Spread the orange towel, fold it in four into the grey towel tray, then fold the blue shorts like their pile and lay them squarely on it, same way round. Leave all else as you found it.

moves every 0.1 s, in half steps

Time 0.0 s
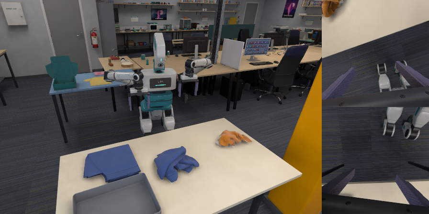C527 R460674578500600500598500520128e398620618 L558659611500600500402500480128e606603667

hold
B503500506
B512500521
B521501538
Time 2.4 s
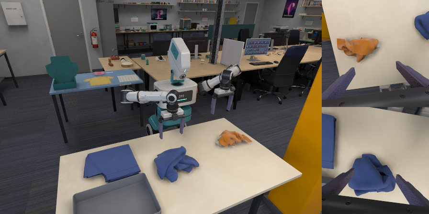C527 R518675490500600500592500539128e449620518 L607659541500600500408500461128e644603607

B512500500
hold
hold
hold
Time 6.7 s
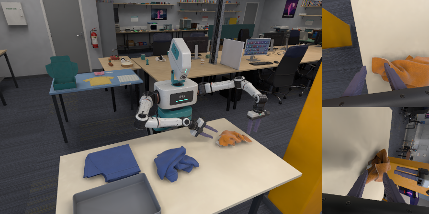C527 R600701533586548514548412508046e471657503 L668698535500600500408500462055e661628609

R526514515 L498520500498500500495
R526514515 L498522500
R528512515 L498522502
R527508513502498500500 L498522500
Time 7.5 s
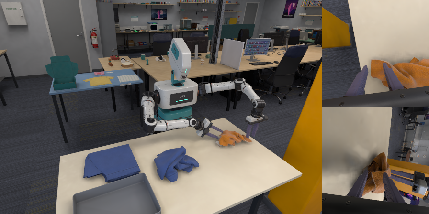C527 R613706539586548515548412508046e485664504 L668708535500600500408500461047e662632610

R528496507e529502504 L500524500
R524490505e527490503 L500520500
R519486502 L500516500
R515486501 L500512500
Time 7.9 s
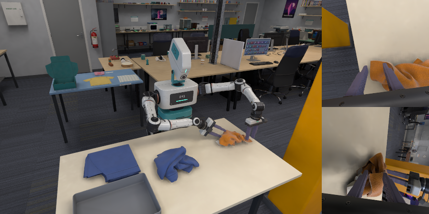C527 R619704540586548515548412507046e490662505 L668713535500600500408500461047e662634609

R510488498 L500508500
R504492499 L500504500
hold
hold
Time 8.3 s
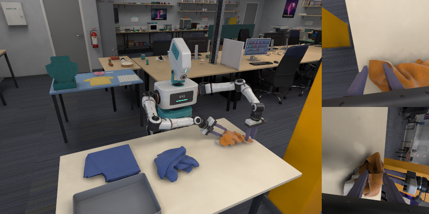C527 R620703540586548515548412507046e491661505 L668714535500600500408500461047e662634609

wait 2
R504502499500500500493
R506504499500500500484
R508504498
R507502496500500500469
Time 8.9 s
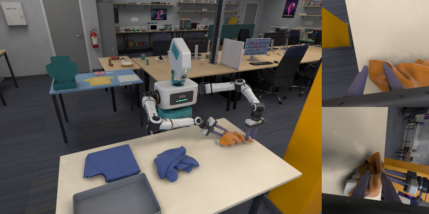C527 R621703540586548515548412507030e492661505 L668714535500600500408500461047e662634609

R505502497
R504504499500500500492
R504504499500500500492
R504502499
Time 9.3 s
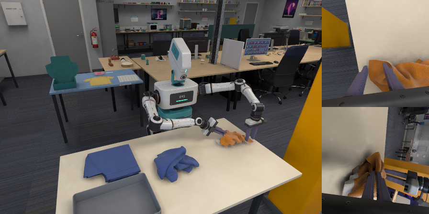C527 R622704539586548515547412507007e493661505 L668714535500600500408500461047e662634609

R502502502
hold
R500500500
hold
hold
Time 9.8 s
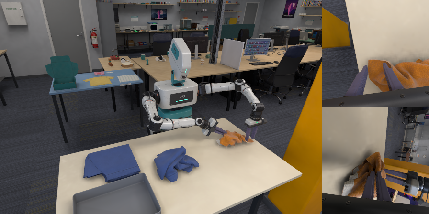C527 R623704539586548515547412507007e494661505 L668714535500600500408500461047e662634609

L500502500
L500506500
L500508500
L500510500
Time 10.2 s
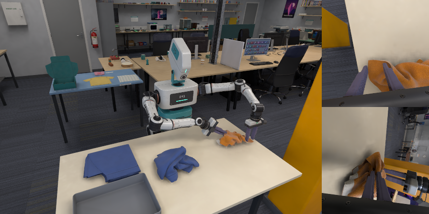C527 R623704539586548515548412507007e494661505 L668715535500600500408500461047e662635609

L500510500
L500510500500502500500
L500510500500502500497
L500512498500500500508
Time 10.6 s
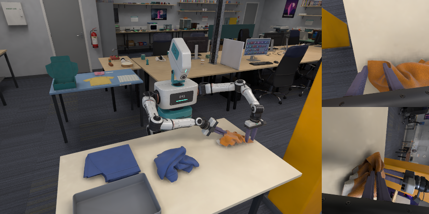C527 R623704539586548515547412507007e494661505 L668717535500600500408500462047e662636609

L500512500
L500500500
hold
hold
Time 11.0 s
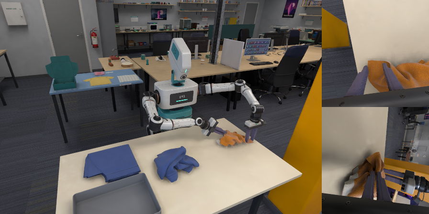C527 R622704539586548515547412507007e494661505 L668717535500600500408500462045e662636609

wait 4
L500504502
hold
L500504502
L500506502
hold
L500506502502500500495
hold
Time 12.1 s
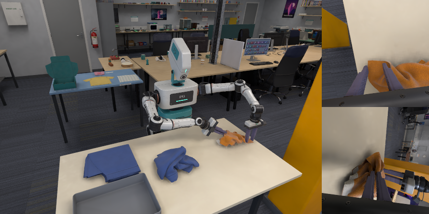C527 R622704539586548515547412507007e494661505 L668717535500600500408500462043e662636609

L500506502500500500493
L500506502500500500490
L500506502502500500496
hold
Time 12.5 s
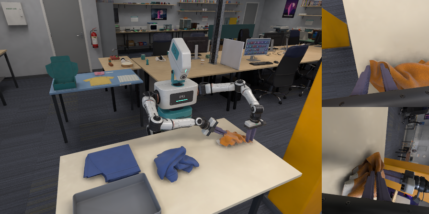C527 R622704539586548515547412507007e494661505 L668717535500600500408500462030e662636609

hold
hold
L500508502500500500495
hold
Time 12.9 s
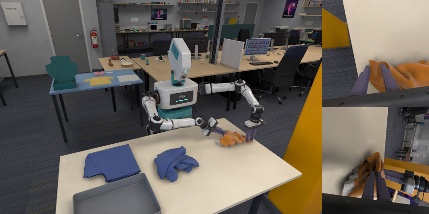C527 R622704539586548515547412507007e494661505 L668718535500600499408500462034e662636609

L500506502500500502492
hold
L502506502502500500500
hold
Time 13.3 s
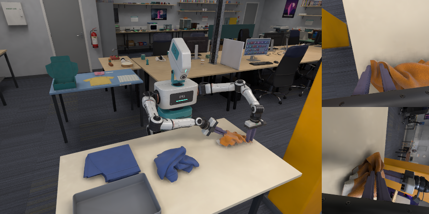C527 R622704539586548515547412507007e494661505 L668717535500600500408500462026e662636609

L502506502502500500497
L502508502500500500496
hold
L500506502
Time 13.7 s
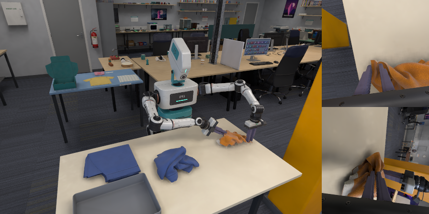C527 R622704539586548515547412507007e494661505 L668718535499600499407499462022e662636609

L500506502502500500495
hold
L500506502500500500497
hold
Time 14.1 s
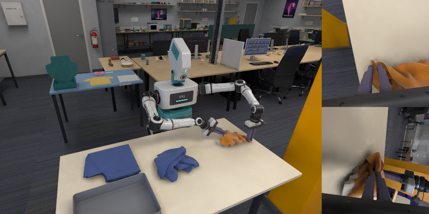C527 R622704539586548515547412507007e494661505 L668717535500600499407499462016e662636609

L502506502502500500496
hold
L502508502500498500494
hold
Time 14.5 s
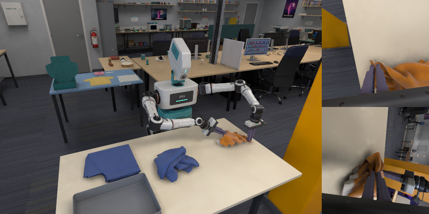C527 R622704539586548515547412507007e494661505 L668718535499600500408499462006e662636609

L502506502500500500494
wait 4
L500508502
hold
hold
R500496498 L500500500
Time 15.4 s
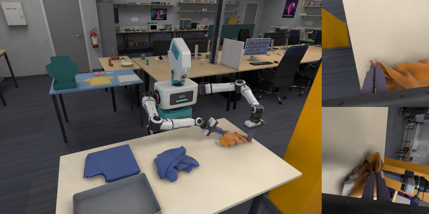C527 R622704539586548515547412507007e494661505 L668717535500600499408499462004e663636609

R497490495 L500492500
R494482491 L498480498
R492476489 L497468496
R489472488 L495458497
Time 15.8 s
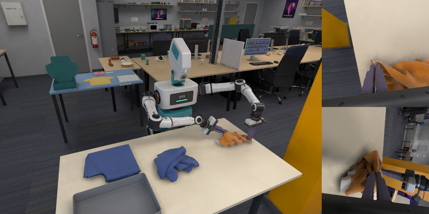C527 R621699537586548515548412507007e492658504 L667712535500600500408499462004e662635609

R489470486 L495456495
R489472488 L495460497
R492474489 L497464496
R494480493 L497472496
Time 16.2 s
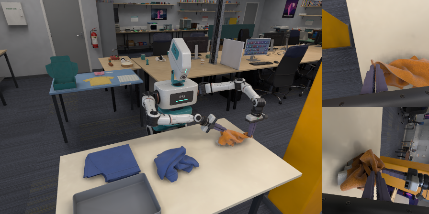C527 R619693535586548515548412507007e489652504 L666704534500600500408499462004e662632609

R495488495 L498482498
R497494496 L498492498
L500498500
hold
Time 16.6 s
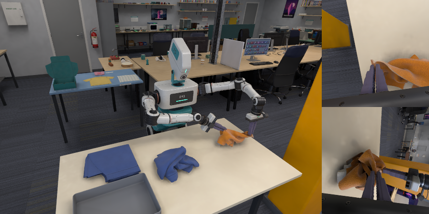C527 R618692534586548515548412507007e488650503 L666702534500600500408499462004e661631609

hold
L500500500
hold
R500492500e500488500 L500492500e498486498
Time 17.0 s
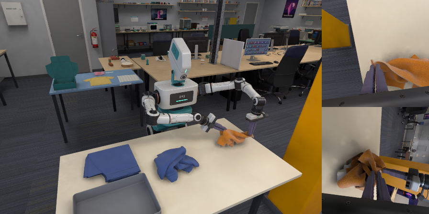C527 R618692534586548515548412507007e488650503 L666702534500600500408499462004e661631609

R500482500e500476500 L500482500e498476498
R500470500e500468500 L500470500e500468498
R500460500e500462500 L500462500e500462500
R500452500e500456500 L500452500e500458500
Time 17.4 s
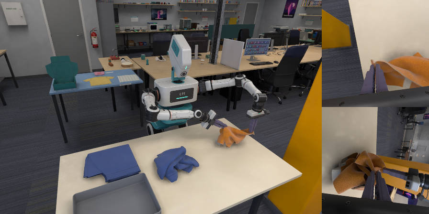C527 R618684534586548515548412507007e488643504 L666694534500600500408499462004e661624609

R500450500e500454500 L500450500e500458500
R500456500e500456500 L500456500e500458500
R500458500e500456500 L500458500e500458500
R500458500e500458500 L500458500e500458498
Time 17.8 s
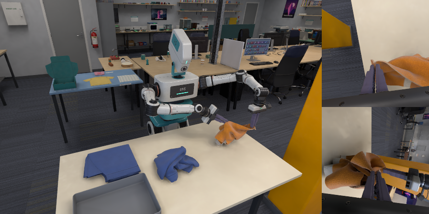C527 R618675534586548515548412507007e489633504 L666685534499600500408499462004e661615609

R500460500e500462500 L500460500e500460498
R500460500e500462500 L498462500e500462500
R500462500e500462500 L500462500e500462500
R500464500e500464500 L500464500e500462500
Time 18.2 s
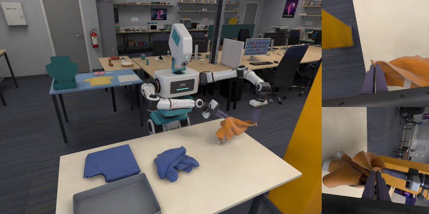C527 R618666534586548515548412507007e489624504 L666676534500600500408500462004e661606609

R500464500e500462500 L500462500e500462500
R500460500e500460500 L500460500e500462500
R500462500e500464500 L500464500e500464500
R500464500e500466500 L500466500e500466500
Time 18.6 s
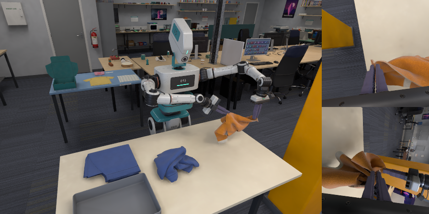C527 R618657534586548515548412507007e489616504 L666667534500600500408499462004e661597609

R500466500e500466500 L500466500e500466500
R500466500e500466500 L500466500e500466500
R498468500e500466500 L500466500e500466500
R500468500e500468500 L500468500e500466500
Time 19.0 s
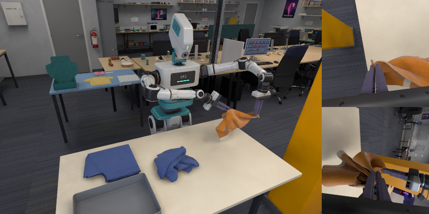C527 R618650534586548515548412507007e488608504 L666659534500600500408499462004e661590609

R500466500e500468500 L500468500e500466500
R500472500e500472500 L498474500e502468500
R500482500e500480500 L498482500e502474500
hold
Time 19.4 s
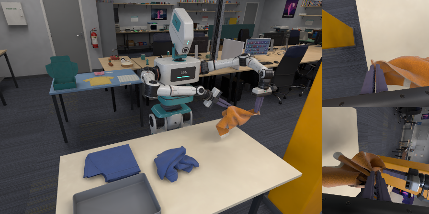C527 R618645534586548515548412507007e489602504 L666654534500600500408500462004e661583609

L502500500
hold
hold
hold
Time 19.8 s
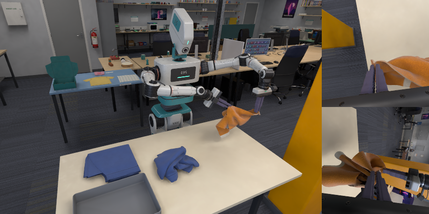C527 R618645534586548515548412507007e489602503 L666655534499600500408499462004e661583609

hold
R497492495504504499500 L497492496498500498500
R493486487506508499500 L494482493496502499500
R490478482510510498500 L491472487491502498500
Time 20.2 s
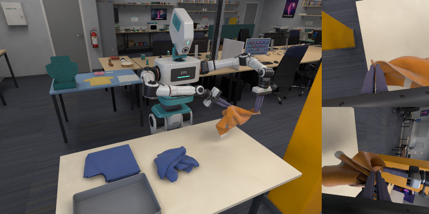C527 R618643533587548513548412504007e487603503 L666653533500600498407499462004e661582609

R489470476513514495500 L488464482487502498500
R488462470517518494500 L487456478485504499500
R487458464520520496500 L485452477485504497500
R485458464522522496500 L485450475483504497500
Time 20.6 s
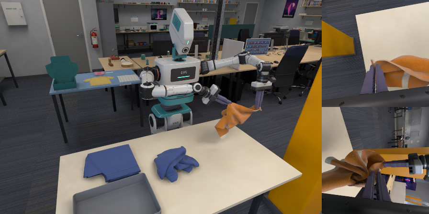C527 R615634525590543507543411484006e482604503 L662642528502599486406497465004e661580612

R485460464522522496500 L487450474483506497500
R486458460520522496500 L487452474483506497500
R486458462520520496500 L486452472483504497500
R486458462522520496500e482492500 L486450472483504497500
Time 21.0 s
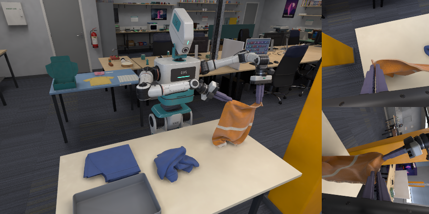C527 R611625517592540499536414463006e476605503 L659631522504596473405495469004e661578614

R486458462522522496500 L487452474483504497500e495484507
R486456460519522494500 L487452474483504497500
R486458460519522494500 L487452474483506497500
R486460460520522496500 L488454472483506497500
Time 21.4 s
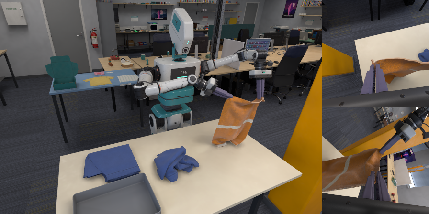C527 R608617510592537490527420447006e473604503 L657622517505593463404494473004e660575615

R486460460520522496500 L488452472483504497500
R486458460520522496500 L489452474481504498500
R486458460520522496500 L489452474481506498500
R488458460522522496500 L490454473483506497500
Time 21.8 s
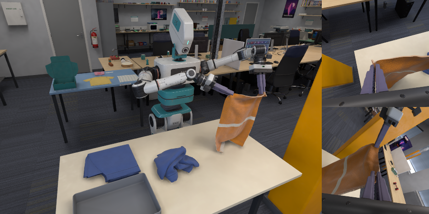C527 R605607500591537479513430430006e472602503 L654610510505586449403493478004e659574616

R488460460522522496500 L490454471483504497500
R487460458520522496500 L488456472483504497500e494488501
R488458460519522494500e502476502 L488454472483506497500
R486460460519520494500 L490454473483506497500
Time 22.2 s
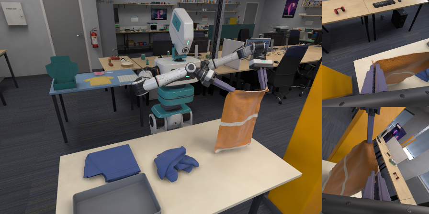C527 R602598491588537471498442419006e472598503 L651600504505579439402492482004e658572616

R485460458520520496500 L490456473483504497500
R487460456520522496500 L490456471483504497500
R487460458520522496500 L492454471483504497500
R487460458520522496500 L492456473483504497500
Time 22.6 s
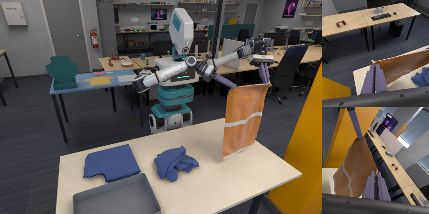C527 R599589481584540463482455412006e473594503 L649590497504570429401492486004e658571614

R487460458520522496500 L492456473481506498500
R487460456520522496500 L492458473483504497500
R485460456520522496500 L494458473483504497500
R486464460518522496500 L497462474485504497500
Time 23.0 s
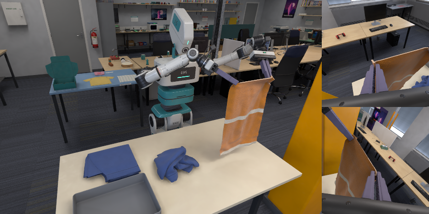C527 R597581473579543457469468410006e477588504 L647582492503562421401492490004e657570613

R489470466516518497500 L498468480487502497500
R490478473512514498500 L501476485489502498500
R490484480508510498500 L502484489493500497500
R493492487 L503492495496500499500
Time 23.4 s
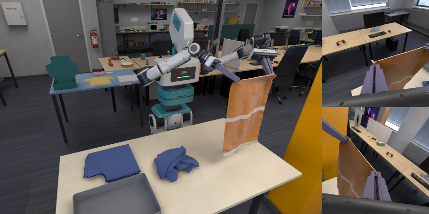C527 R595576467576546454459479411006e480584505 L646576488502555416400493493004e657570612

R494498493500504502500
hold
hold
R495502495498502500500
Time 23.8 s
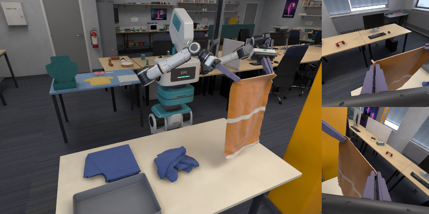C527 R595575467576546454459479411006e481584505 L646575488501554416400493494004e657570612

hold
hold
hold
hold
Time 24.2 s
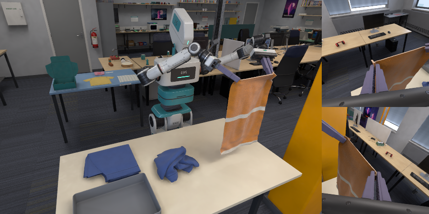C527 R595575467576546453458479412006e480584505 L646576488501554416400493494004e657570612

hold
hold
hold
hold
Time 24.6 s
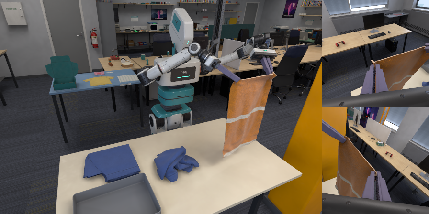C527 R595575467576546453458479412006e480584505 L646576488501554416400493494004e657570612

hold
hold
hold
hold
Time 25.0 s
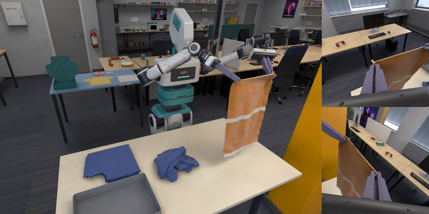C527 R595575467576546453458479412006e480584505 L646576488501554416400493494004e657570612

hold
hold
hold
hold
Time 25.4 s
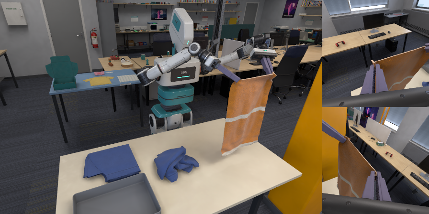C527 R595575467576546453458479412006e480584505 L646576488501554416400493494004e657570612

hold
hold
hold
hold
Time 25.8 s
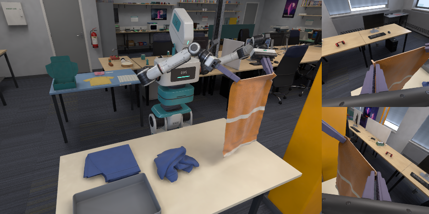C527 R595575467576546453458479412006e480584505 L646576488501554416400493494004e657570612

hold
hold
hold
hold
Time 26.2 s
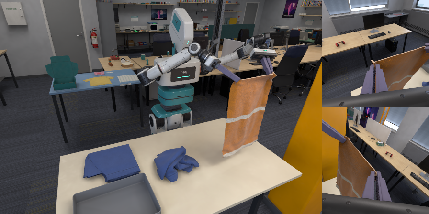C527 R595575467576546453458479412006e480584505 L646576488501554416400493494004e657570612

hold
hold
hold
hold
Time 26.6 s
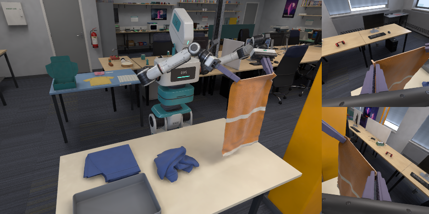C527 R595575467576546453458479412006e480584505 L646576488501554416400493494004e657570612

hold
hold
hold
hold
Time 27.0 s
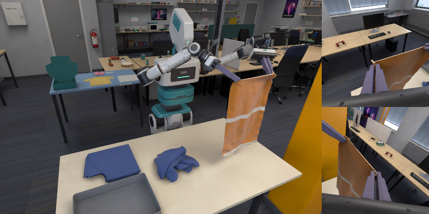C527 R595575467576546453458479412006e480584505 L646576488501554416400493494004e657570612

hold
hold
hold
hold
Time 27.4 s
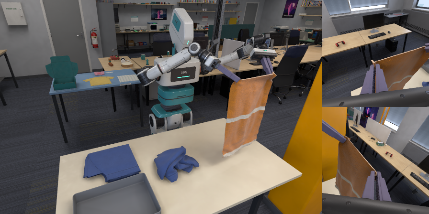C527 R595575467576546453458479412006e480584505 L646576488501554416400493494004e657570612

hold
hold
hold
hold
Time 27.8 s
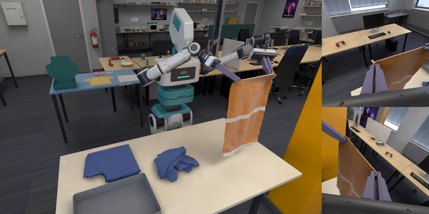C527 R595575467576546453458479412006e480584505 L646576488501554416400493494004e657570612

hold
hold
hold
hold
